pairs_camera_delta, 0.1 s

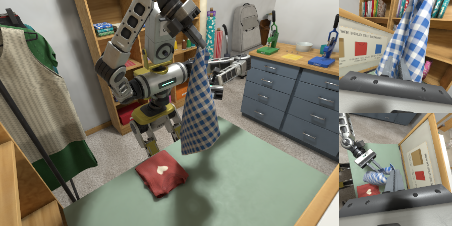R 99 -213 589, 69 65 32, 48 -8 -87, 2. L 143 -48 726, -29 45 -85, -96 -11 27, 17. Base. Camera 1523, -7 -82 -57

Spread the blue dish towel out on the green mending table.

R: position x=+0 y=+0 z=+0 rotation rx=+0.1 ry=+0.0 rz=+0.0 grip=-2 | L: position x=+2 y=+9 z=+7
